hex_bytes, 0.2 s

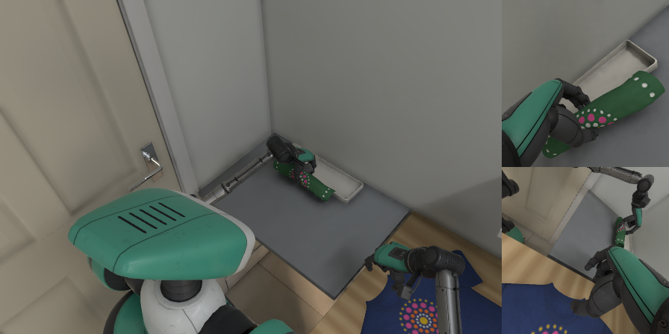R 243 974 514, -2 100 2, -66 -3 75, 40, tips 15 9 124, 15 84 125, 6 43 74, -10 40 66, -21 39 59. L 82 1035 938, -3 100 2, -72 -1 -69, 31, tips 15 -19 125, 24 -66 125, 7 -65 126, -10 -42 60, -22 -40 55. Base. Camera 1090, -7 72 69, 100 10 0

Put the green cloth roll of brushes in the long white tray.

80080080080080080096780080080080080080080080080080080080080080080080C6DB81C8077D07D1D4D800800800800800800800800800800800800800800800800800800
